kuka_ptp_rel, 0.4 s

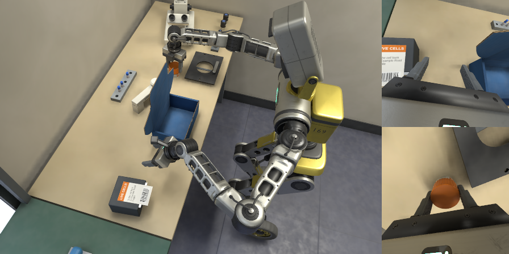R joints 78 26 -64 45 -112 97 120, 604 -277 45, 1 0 -100, -97 26 -1, 59. L joints 86 72 -85 114 -118 54 40, 533 298 127, 70 -13 -70, -17 -99 0, 78. Torso joints 320. Base. Camera 270 835 1112, 12 -58 -81, -97 -24 3

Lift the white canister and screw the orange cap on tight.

R: PTP_REL {A1 2.90, A2 0.62, A3 0.02, A4 1.90, A5 1.21, A6 3.68, A7 -4.71}
R: GRIP(46.6)
L: PTP_REL {A1 -0.23, A2 12.54, A3 1.99, A4 2.85, A5 17.41, A6 -12.51, A7 -25.59}
L: GRIP(80.7)
